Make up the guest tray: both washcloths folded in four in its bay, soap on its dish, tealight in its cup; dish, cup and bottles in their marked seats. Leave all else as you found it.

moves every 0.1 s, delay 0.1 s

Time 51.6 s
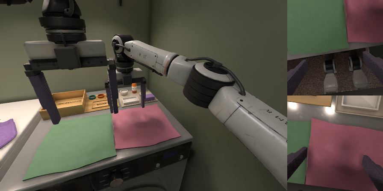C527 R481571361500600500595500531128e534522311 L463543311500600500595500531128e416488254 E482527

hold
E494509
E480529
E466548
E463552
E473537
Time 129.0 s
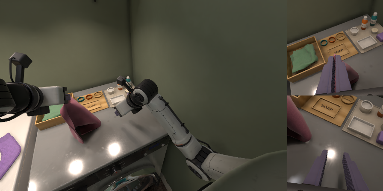C540 R470606350454579541567500574036e547601290 L422573332486566574598500519004e378520227 E473540

R495496498500498500500 L482523459492495498500
R496497499 L484531463491495498500
R496497498500499500500 L485536466490496498500
R493498496500498500500 L485538469490496498500
R490498495500497500500 L487537471490496497500
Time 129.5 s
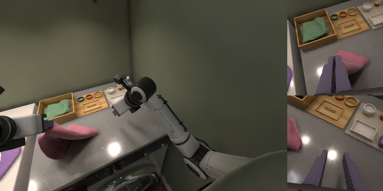C540 R467604349454579540566500575036e546601291 L414586313483575564597500526004e373524217 E473540

R485499493500496499500 L489534476491497497500
R479499491499495499500 L491531481492498498500e497505492
R473499489499494499500 L492531483492498498500
R469499487499493499500 L493530484493498498500
R468499486499492499500 L493531484493498497500
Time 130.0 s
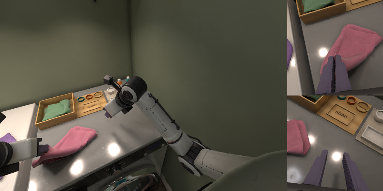C540 R458604345452580536559500581036e540599292 L408605301484585550595500531004e371529212 E473540

R470498487499493499500 L493528485493498497500
R482499492500496500500 L496517491
R494500497 L499506497
hold
hold
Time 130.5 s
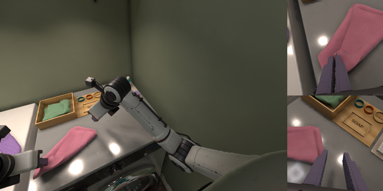C540 R446603340450581530551500586036e532596293 L406616295486590542594500533004e371533210 E473540

R483506491500493500500
R466512481499486499500
R459514477499484499500
R460514478500484499500
R463515480500485500500
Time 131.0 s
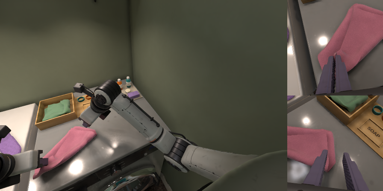C540 R434608333446582521537500593036e527594293 L406616295486590542594500533004e371533210 E473540

R466515484500487500500
R473518491500492500500
R479520497
R485520501
R488517502
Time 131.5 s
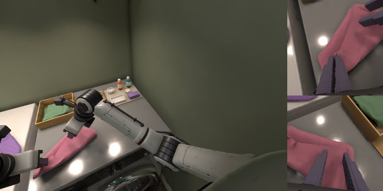C540 R418617327444582510519500598036e519590292 L406616295486590542594500533004e371533210 E473540

R490515502
R491513502
R494508501
hold
hold
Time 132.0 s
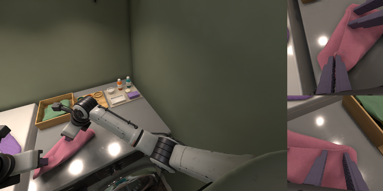C540 R412624328443582511519500598036e516589291 L406616295486590542594500533004e371533210 E473540

hold
R501505500500500500490
R501505500500500499490
R501505500500500499490
R501505501500500499490
R501505501499500499490
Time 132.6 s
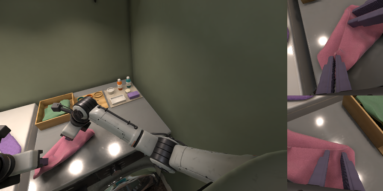C540 R412624327443581511518499598026e516589291 L406616295486590542594500533004e371533210 E473540

R502505501499500499492
R502505500500500499492
hold
hold
hold
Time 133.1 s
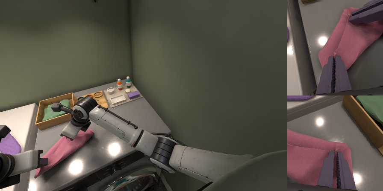C540 R412624328443581511518499598008e516589291 L406616295486590542594500533004e371533210 E473540

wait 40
R503497502
R505484504499502500500
R506473506500503501500
R507468506
R505475504500501500500
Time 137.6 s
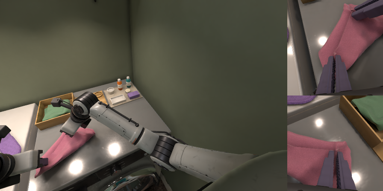C540 R413617329443581512520500598007e517588292 L406616295486590542594500533004e371533210 E473540

R502488502500501500500
L500500499499499500500
hold
R500500501
L499501499
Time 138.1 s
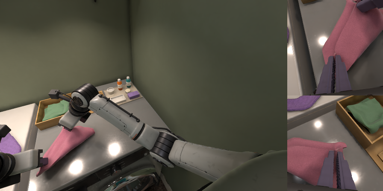C540 R415611330443581513522500598007e516587294 L406616295486590542594500533004e371533210 E473540

hold
R499505500
R497517498500499500500
R496526497500498499500
R496529496500498499495
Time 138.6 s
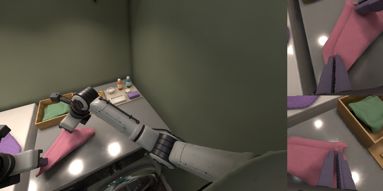C540 R414616329443581512521500598007e516588293 L405616295485590541594500533004e371533210 E473540

R496523497500498499500
R498512498
hold
hold
hold
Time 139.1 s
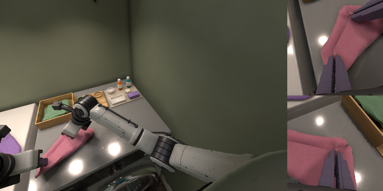C540 R413623328444582511518500598005e516589291 L405616295485590541594500533004e371533210 E473540

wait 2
R500501500500500500540
R500501500500500500540
R500501500500500500540
R500500500500500500540
R500500500500500500540
R500501500500500500525
hold
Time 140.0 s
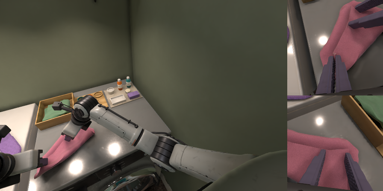C540 R413623328443582511518500598047e517589291 L406616295485590541594500533004e371533210 E473540

hold
R501496500
R503487500
R509479499
R519475496
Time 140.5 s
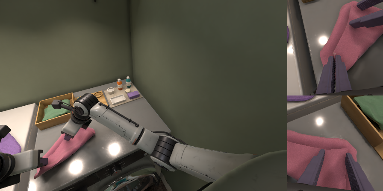C540 R414620328443582511518499598048e517589292 L406616295486590541594500533004e371533210 E473540

R521479496
R512489498
hold
hold
hold
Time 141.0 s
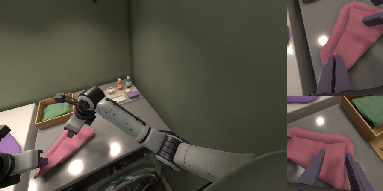C540 R420613327443582511518500598048e521590293 L405616295485590541594500533004e371533210 E473540

R500500500500500500478
hold
hold
hold
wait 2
R498502501
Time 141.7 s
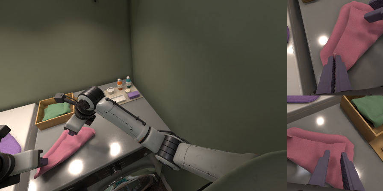C540 R420613327443582511518500598026e521590293 L406616295485590541594500533004e371533210 E473540

R494508502
R491512502
R491513501
R491513501
R491513502
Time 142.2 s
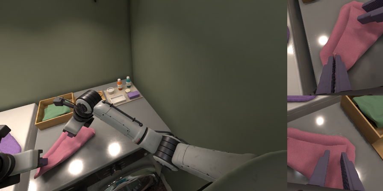C540 R416618328444582511518500598026e519590292 L406616295485590541594500533004e371533210 E473540

R492512502
R492511501
R493509501
hold
hold
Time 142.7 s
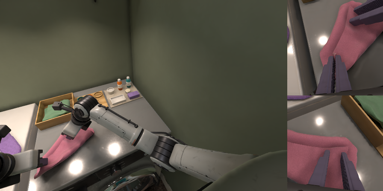C540 R412623329443582511518500598026e516589291 L406616295485590541594500533004e371533210 E473540

R500502500
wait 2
R500502500499500500490
R500502500499500500490
R500502500500500500490
R501502500500500499492
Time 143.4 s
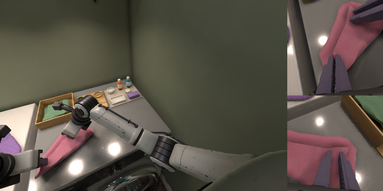C540 R412623329443582511518500598016e516589291 L405616295485590541594500533004e371533210 E473540

R501502500500500499492
R501502500500500500492
hold
R501502500500500499495
hold
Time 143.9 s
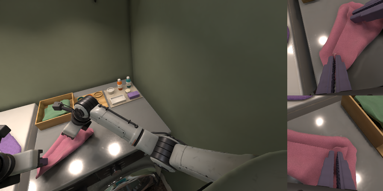C540 R412623328443581511518500598003e516589291 L405616295485590541594500533004e371533210 E473540

hold
R502497501
R505486502500501501500
R507475504500502501500
R508470504500503501500
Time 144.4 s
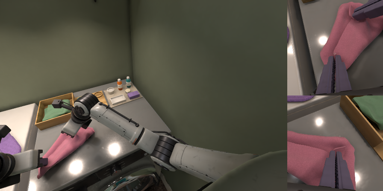C540 R414619329443581512519500598003e517589292 L406616295486590541594500533004e371533210 E473540

R507474503
R504486503
R501496502500501500500
hold
hold
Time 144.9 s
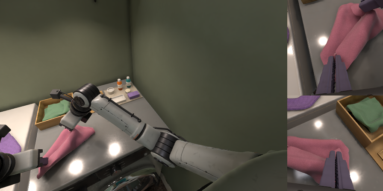C540 R416611330443581512522500598003e517587294 L406616295486590542594500533004e371533210 E473540

R503491503501502501500 L500490502501500501500
R506481505501505502500 L499480506503501502500
R509474508501507503500 L500473510504501502500
R511470510501508504500 L500469514505501502500
R513468511502508504500 L501465517506501502500e502486503
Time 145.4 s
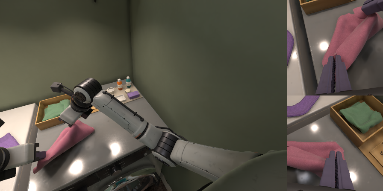C540 R419602332441578518529500596002e518588294 L406606299484587546595500532004e371531210 E473540

R514466512502509504500 L502463519507501502500
R515464515502510505500 L503462522507501502500
R516464516502510505500 L503461524508501502500
R517464518502510504500 L504461527508502503500
R518464518503511504500 L505461528509502503500
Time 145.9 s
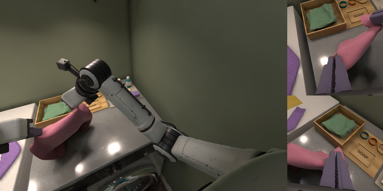C540 R427582340438572532546500589002e519586297 L407586310482579558595500530004e372524212 E473540

R518466519503511505500 L505463529509501503500
R518468519503511505500 L505464529509501502500e506486513
R518470519503511504500 L506466530508502502500
R518471519504510504500 L507469530508502502500
R517475519504510504500 L507473529508502502500
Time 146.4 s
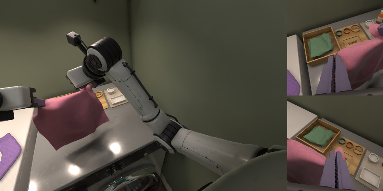C540 R438563351441564549564500577002e520581303 L410565328481568571596500526004e376517222 E473540

R516478518503510504500 L507475528508501502500
R514482516503509503500 L507479526507501502500
R513485515503508503500 L507483524506501502500
R512489514503507502500 L506487522506501501500
R509493511503506502500 L505491518505501501500
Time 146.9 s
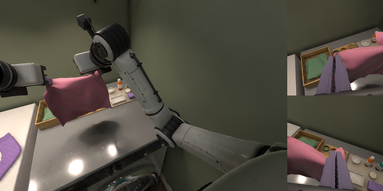C540 R445554359445558561574500567002e521579305 L414555341480559578597500525004e380515229 E473540

R505497506 L502496510503501501500
hold
hold
R500500500
L500500500
